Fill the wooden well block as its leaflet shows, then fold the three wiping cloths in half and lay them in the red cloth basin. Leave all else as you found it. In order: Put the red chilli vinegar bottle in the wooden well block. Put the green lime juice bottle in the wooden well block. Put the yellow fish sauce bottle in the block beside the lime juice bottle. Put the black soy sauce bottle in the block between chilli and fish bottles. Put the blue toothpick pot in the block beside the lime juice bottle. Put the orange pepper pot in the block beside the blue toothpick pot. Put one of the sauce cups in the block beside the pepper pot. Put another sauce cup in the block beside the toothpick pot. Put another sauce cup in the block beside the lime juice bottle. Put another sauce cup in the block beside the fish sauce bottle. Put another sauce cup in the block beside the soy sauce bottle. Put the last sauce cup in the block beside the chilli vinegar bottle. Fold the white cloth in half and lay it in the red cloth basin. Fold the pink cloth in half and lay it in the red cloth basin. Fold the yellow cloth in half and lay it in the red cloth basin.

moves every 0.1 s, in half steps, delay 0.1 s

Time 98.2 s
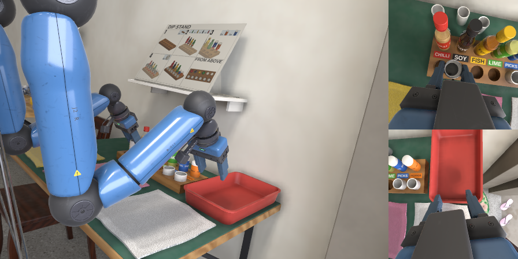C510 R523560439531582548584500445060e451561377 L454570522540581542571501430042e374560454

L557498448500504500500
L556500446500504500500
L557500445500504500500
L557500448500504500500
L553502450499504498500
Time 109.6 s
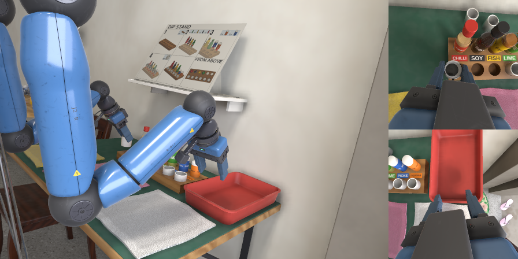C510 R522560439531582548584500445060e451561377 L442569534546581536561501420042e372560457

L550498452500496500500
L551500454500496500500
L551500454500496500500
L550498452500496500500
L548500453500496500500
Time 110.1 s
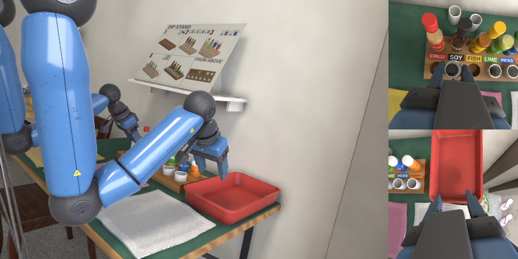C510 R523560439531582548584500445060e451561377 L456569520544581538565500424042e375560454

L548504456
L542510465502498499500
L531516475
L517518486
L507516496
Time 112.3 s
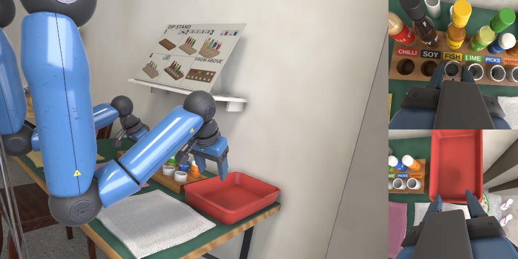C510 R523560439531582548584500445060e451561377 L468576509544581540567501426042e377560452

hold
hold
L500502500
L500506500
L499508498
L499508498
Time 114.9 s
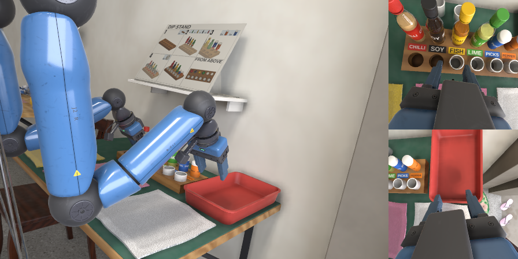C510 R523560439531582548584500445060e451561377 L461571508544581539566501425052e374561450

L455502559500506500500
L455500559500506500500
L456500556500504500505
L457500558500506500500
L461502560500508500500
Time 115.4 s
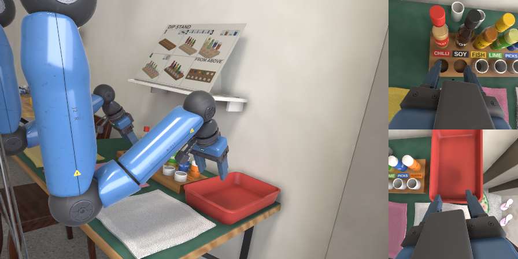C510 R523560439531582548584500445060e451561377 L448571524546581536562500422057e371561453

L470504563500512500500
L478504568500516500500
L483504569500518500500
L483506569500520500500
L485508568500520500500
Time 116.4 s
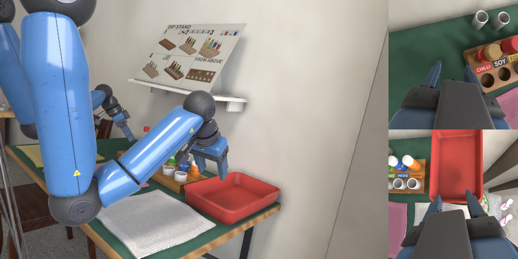C510 R522560439531582548584500445060e451561377 L441574559556581518531499405057e378553480

L554512541500526500500
L556512537502526499500
L561510520502524499500
L565508500500524500500
L560506489500520500500
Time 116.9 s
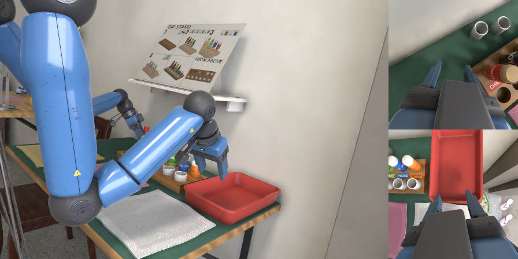C510 R522560439531582548584500445060e451561377 L456578570559581504507499400057e387540496

L552504487501516502500
L538502489501512502500
L524500493502508499500
L511502495
L503500498500502500500
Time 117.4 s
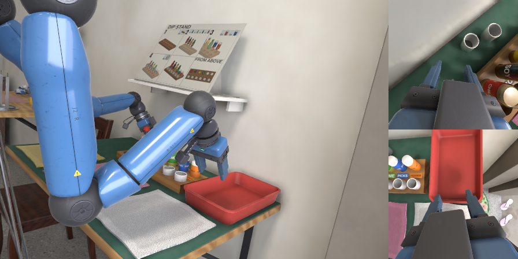C510 R523560439531582548584500445060e451561377 L469579567558581495492500400057e395533501

hold
hold
L504500495500502500500
L512500489500506500500
L521500484500510500500
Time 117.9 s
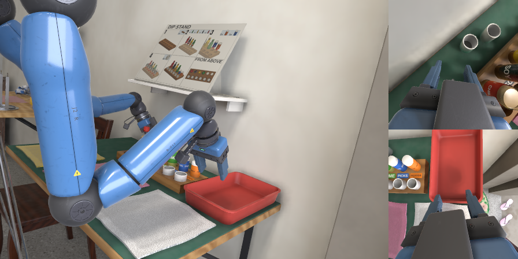C510 R523560439531582548584500445060e451561377 L470580567558581494491500400057e395533501

L523500480500512500500
L524500479499512498500
L527500480499512498500
L528498481500510500500
L528498484
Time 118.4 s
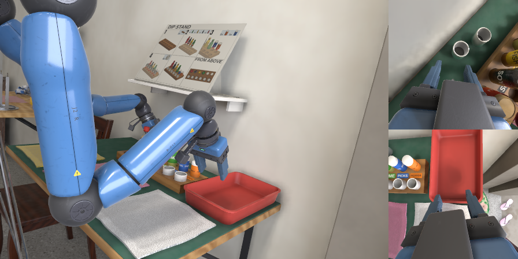C510 R523560439531582548584500445060e451561377 L477580562558581488480499402057e399530502

L529498486
L530500487
L527504490
L524510489500500500497
L521512491
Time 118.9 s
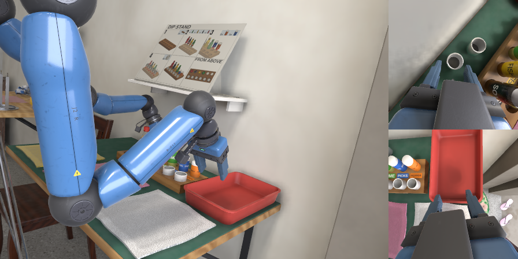C510 R523560439531582548584500445060e451561377 L485580558557581486478499402057e404527501

L516514494
L509512496
L505508497
L503504498
hold
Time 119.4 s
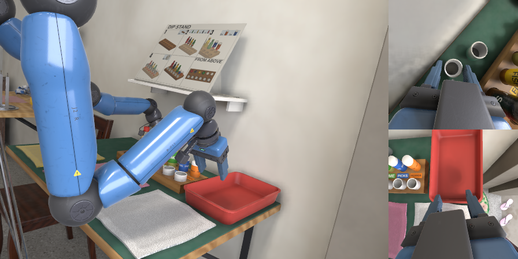C510 R523560439531582548584500445060e451561377 L488584556557581487478499402054e406525501

L500498500
hold
hold
hold
L500500500500500500492
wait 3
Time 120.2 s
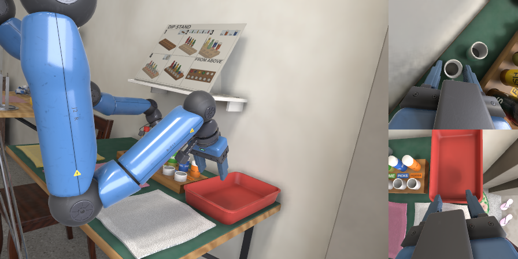C510 R523560439531582548584500445060e451561377 L489584556557581486478499402049e407525501

L500498500500500500492
hold
L500498500500500500492
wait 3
L491492504
L481486508
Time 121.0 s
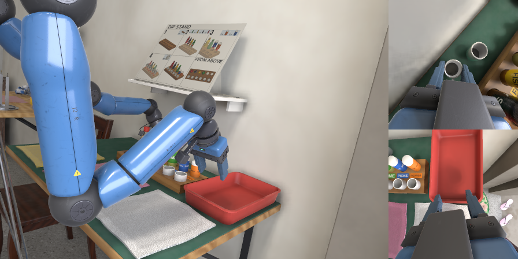C510 R523560439531582548584500445060e451561377 L489584556557581486478499402042e407524502

L467488512502502499500
L454492518
L450494526500498500500
L451494528500492500500
L452494529500486500500
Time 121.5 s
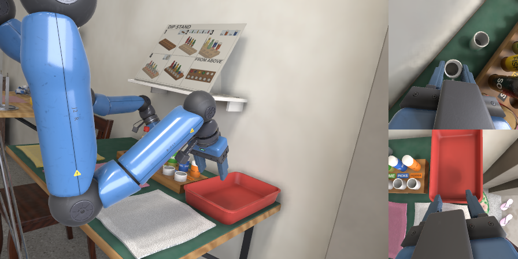C510 R523560439531582548584500445060e451561377 L479581561558581487478500402042e401528502

L452492529500482500500
L451490523500480500500
L449488517500480500500
L449486510500480500500
L448484505500478500500
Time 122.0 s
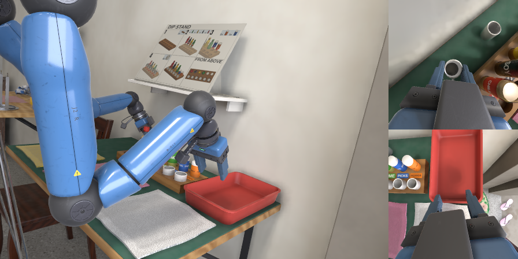C510 R523560439531582548584500445060e451561377 L465579568559581497495500400042e392536499

L450484500500478500500
L451484494500478500500
L455486482500478500500
L458488473500478500500
L461490466498478501500
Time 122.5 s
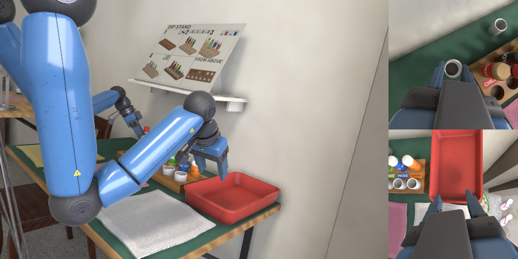C510 R523560439531582548584500445060e451561377 L451574567558581510516501401042e384545490

L461490463500478500500
L461490463500478500500
L463490462500478500500
L472492458499478498500
L483494453499480498500
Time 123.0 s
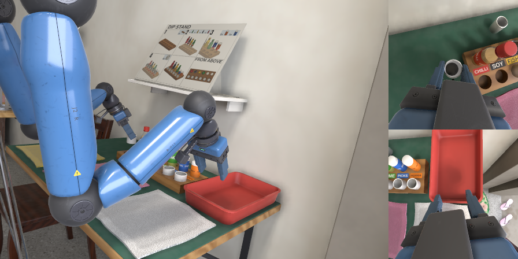C510 R523560439531582548584500445060e451561377 L440572557555581523537501407042e377554476

L491494451500482500500
L499496448500484500500
L502496446498484501500
L503496447498484501500
L507496450500486500500
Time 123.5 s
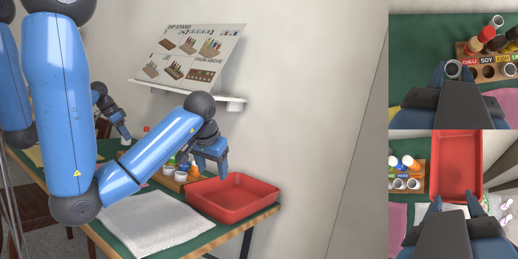C510 R523560439531582548584500445060e451561377 L438570543550581532553500415042e373559463

L516498451500488500500
L528498455500490500500
L537500461499492498500
L541500463499494498500
L539500462500496500500
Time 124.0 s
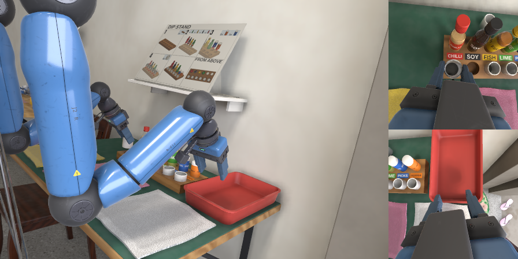C510 R522560439531582548584500445060e451561377 L444570530546581537563500422042e371561455

L539502462500496500500
L539504465499494498500
L533510473
L524518482
L512520492
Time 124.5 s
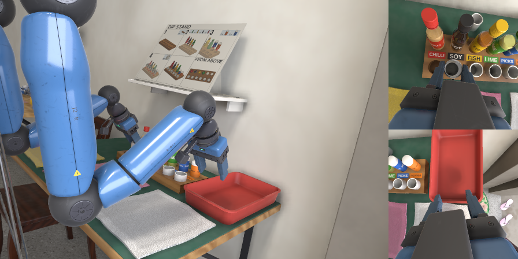C510 R523560439531582548584500445060e451561377 L455571520545581539566499425042e373561453

L503516498
hold
hold
hold
L502500499
L504502499
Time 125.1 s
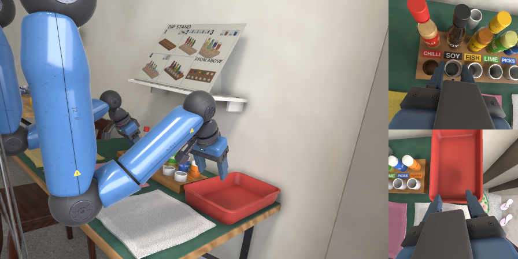C510 R523560439531582548584500445060e451561377 L456574519545581539566499425042e373561452

L503502501
L500502500
L500504500
L500506500
L500506500
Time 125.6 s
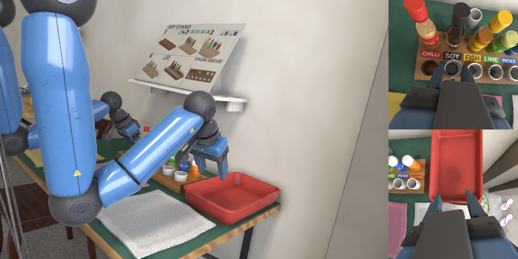C510 R523560439531582548584500445060e451561377 L457575519545581539566499425042e373561452

L499504498
L499502498
L500502500
hold
hold
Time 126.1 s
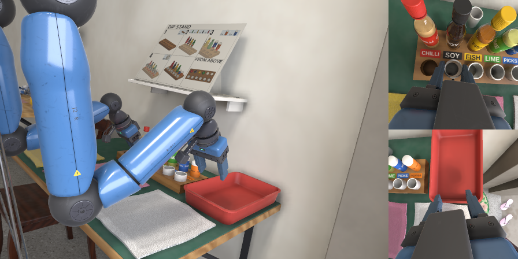C510 R523560439531582548584500445060e451561377 L457577519545581539566499425042e372561452

hold
L500502500
L500506500
L499508498
L499510498
L500510500
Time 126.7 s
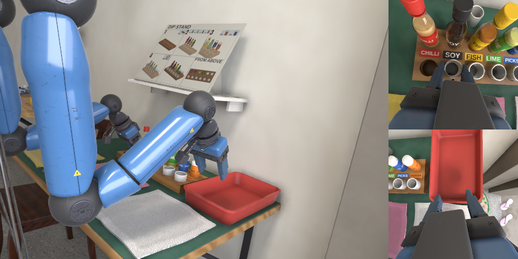C510 R523560439531582548584500445060e451561377 L457578519545581539566499425042e372561451

L500508500
hold
hold
hold
L498498501500500500510
hold
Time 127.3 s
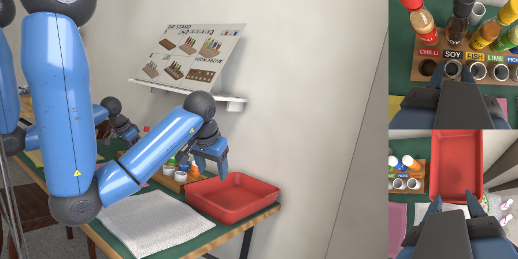C510 R523560439531582548584500445060e451561377 L457580519545581539566499425042e371561451

L500500500
hold
hold
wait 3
L493486493
L484472487
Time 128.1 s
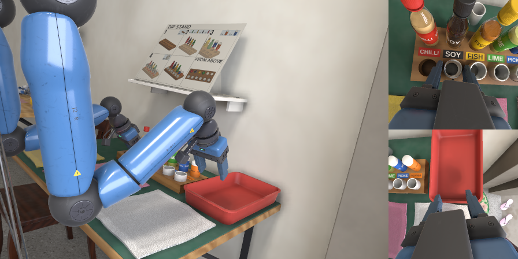C510 R523560439531582548584500445060e451561377 L457580519545581539566499425052e371561451

L474462486
L468458495500502500500
L464470522501506502500
L462488547501510502504
L463498560500512500500
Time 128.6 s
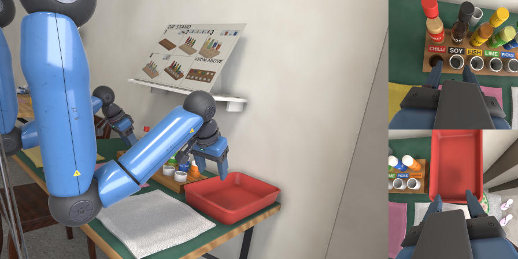C510 R522560439531582548584500445060e451561377 L449571519545581538565500424052e370561450

L464500565500512500500
L469500566501514502500
L475502567501516502500
L482506567500518500500
L487508571500518500500
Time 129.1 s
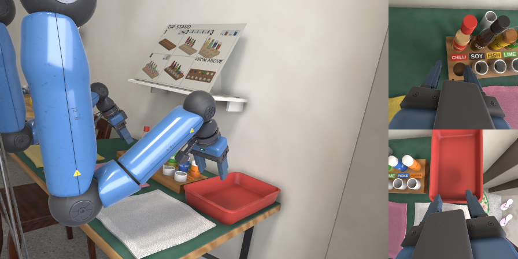C510 R522560439531582548584500445060e451561377 L440571537550581532554500416056e372560459

L490506572501518502500
L492506570501520502500
L508508562500522500500
L528510556500522500500
L542512552500524500500
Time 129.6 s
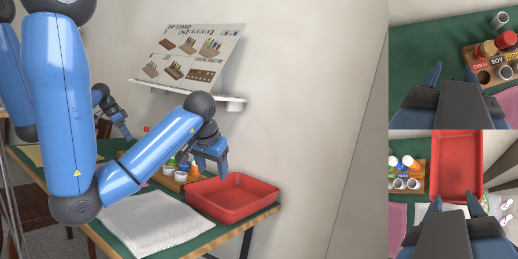C510 R522560439531582548584500445060e451561377 L439573556555581521536500407056e376555475

L551512548500526500500
L554512546500526500500
L557512539502526499500
L561512520503524501500
L565510500501524502500
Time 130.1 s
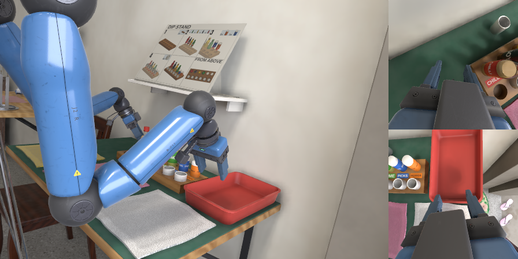C510 R523560439531582548584500445060e451561377 L453577569559581507512500401056e385543494

L562506488500522500500
L553504486500518500500
L538504489500512500500
L524502493502508499500
L511502495
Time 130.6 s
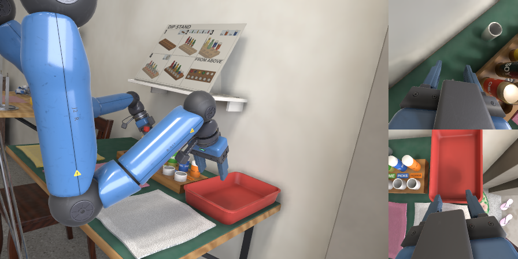C510 R523560439531582548584500445060e451561377 L468579567558581496493500400056e394534500

L503500498500500500500
hold
hold
L507500496500504500500
L514502488500508500500
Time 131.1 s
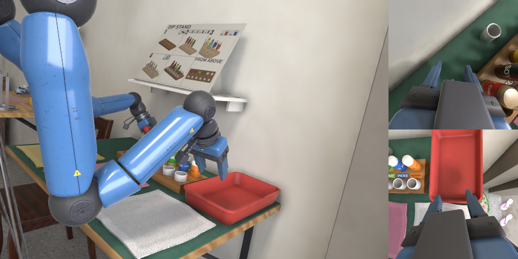C510 R523560439531582548584500445060e451561377 L470580567559581495491500400056e395533501

L522504483500512500500
L526506478500516500500
L529506476500518500500
L529506476498518501500
L529506476498518501500
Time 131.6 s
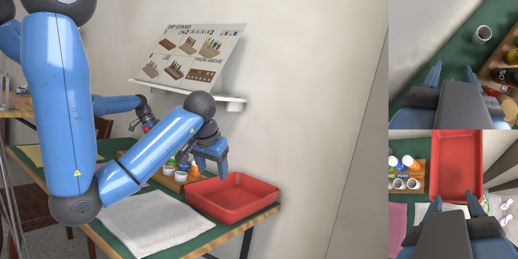C510 R523560439531582548584500445060e451561377 L477581561557581487477500403056e399530502

L529502476500518500503
L529502476501518502500
L528502474501518502500
L527500472501518502500
L526500473501516502500
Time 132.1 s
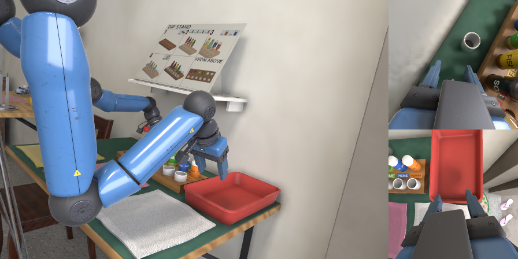C510 R523560439531582548584500445060e451561377 L485582554553582477460500408059e406522504

L524500472501514502500
L523500470501512502500
L523500470501510502500
L523500470501508502500
L523500470
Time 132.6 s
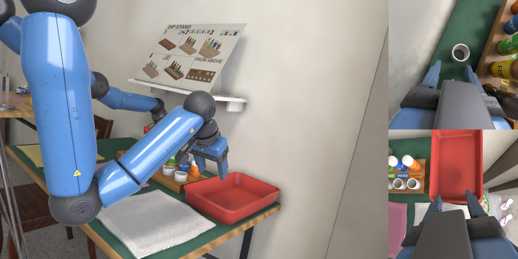C510 R523560439531582548584500445060e451561377 L492583546548583472449500414059e412516504

L524500472500502500497
L521504477
L519504482
L516504487
L510502493
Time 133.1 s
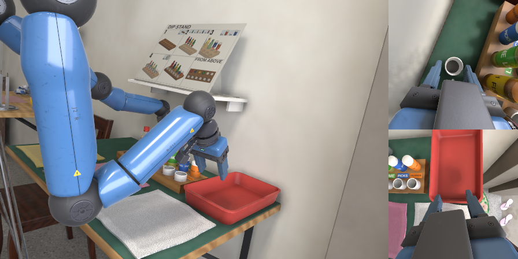C510 R523560439531582548584500445060e451561377 L498584540548583471448500415056e416516501

L505500497
hold
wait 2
L500500500500500500492
hold
hold
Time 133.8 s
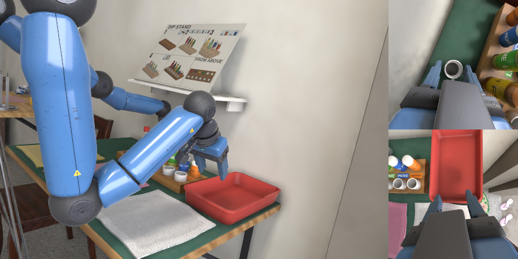C510 R523560439531582548584500445060e451561377 L499584539548583471448500414056e417515501

hold
L498498501500500500492
hold
L500500500500500500492
hold
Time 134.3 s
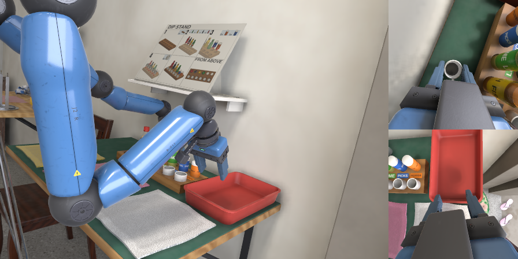C510 R523560439531582548584500445060e451561377 L499584539548583471448500414043e417515501

hold
hold
L494492506
L486488514
L475490524
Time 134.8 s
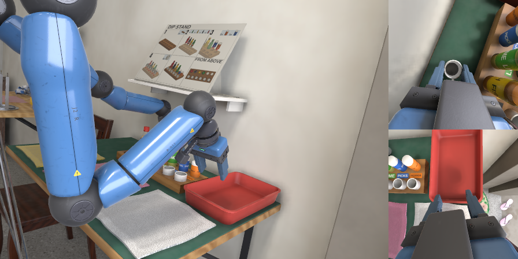C510 R523560439531582548584500445060e451561377 L498583540548583471448500414042e417515501

L468492531499498498500
L466494535499494498500
L464498536499490498500
L464500536499486498500
L465500538499482498500
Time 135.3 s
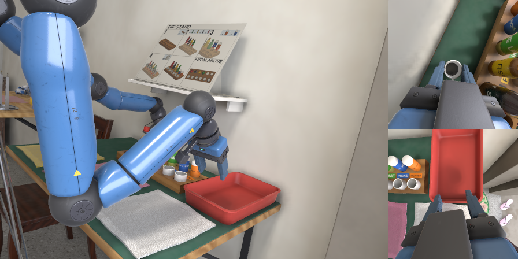C510 R523560439531582548584500445060e451561377 L489582549550582473453500412042e411517504

L464498536499480498500
L461498535501478497500
L460498534501476497500
L462496533499474498500
L459492532499476498500
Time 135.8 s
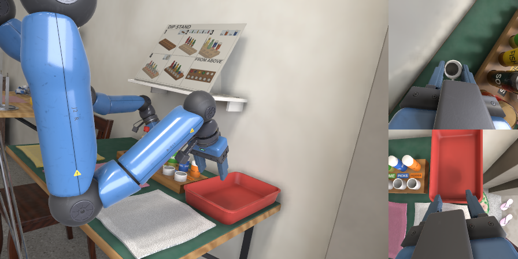C510 R523560439531582548584500445060e451561377 L479581559556581484473500404042e402527503

L459492532500478500500
L458490528500478500500
L457490522500478500500
L452488515500478500500
L452484508500480500500
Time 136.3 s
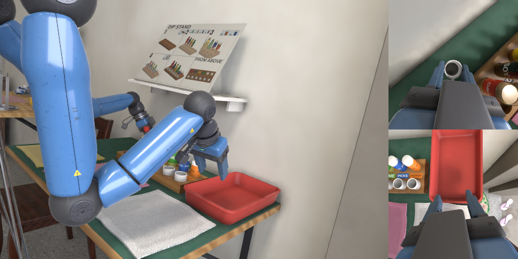C510 R523560439531582548584500445060e451561377 L467579567559581497495500400042e394535500

L451484506500482500500
L452486503500482500500
L455488497500482500500
L458488487500480500500
L461488478498480501500
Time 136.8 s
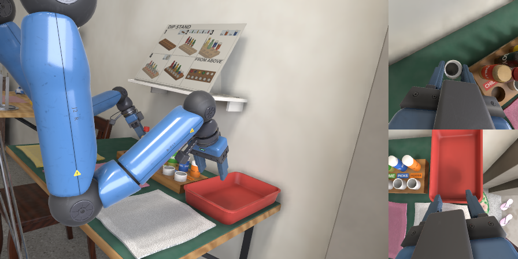C510 R523560439531582548584500445060e451561377 L453575567558581508513500401042e386543493

L463490469498480501500
L463490467500478500500
L465492466498480501500
L465492466499480503500
L467490464501480502500
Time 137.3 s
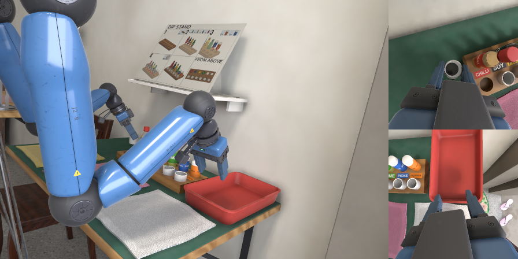C510 R523560439531582548584500445060e451561377 L443572559555581519533500406042e379552481

L475492462498480501500
L484494458498480501500
L492494455498480501500
L498494453498480501500
L500496452498480501500
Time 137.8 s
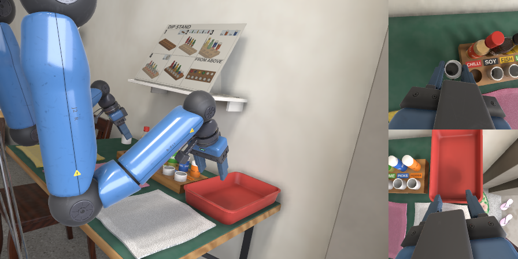C510 R523560439531582548584500445060e451561377 L438570547549582529551500414042e375557469

L501496451500480500500
L508496454500482500500
L516498456498482501500
L524502460498484501500
L530506466500488500500
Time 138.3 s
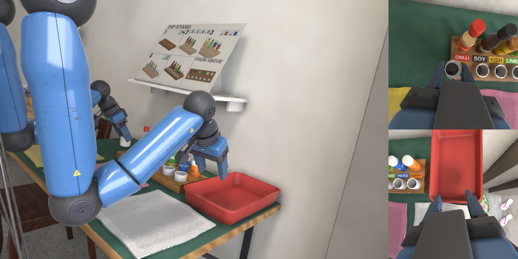C510 R522560439531582548584500445060e451561377 L440569535542583537566500425042e373560458

L527512475
L521518484
L510518493500500500500
L503514498
L500508500
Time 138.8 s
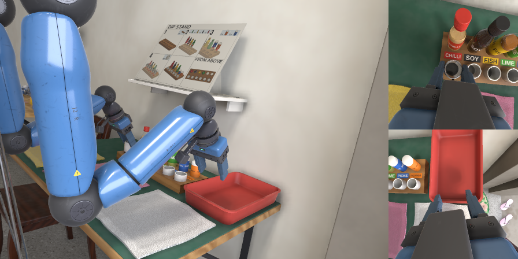C510 R523560439531582548584500445060e451561377 L446574530541583539569500428042e373560455

hold
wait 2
L501500502
hold
L501502502
L500504500
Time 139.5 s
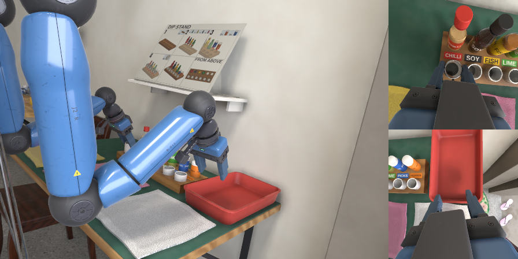C510 R523560439531582548584500445060e451561377 L446574530541583539569500428042e373560455

L500504500
L500504500
L499506498
L499506498
L500504500
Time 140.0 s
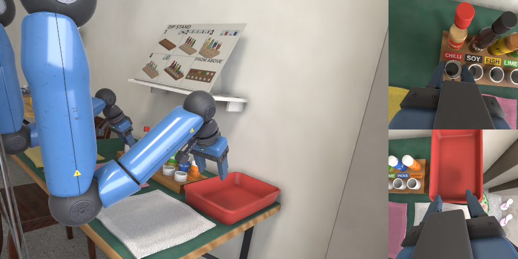C510 R523560439531582548584500445060e451561377 L446576530541583539569500428042e372560454

hold
hold
hold
L500504500
L500508500
L499508498
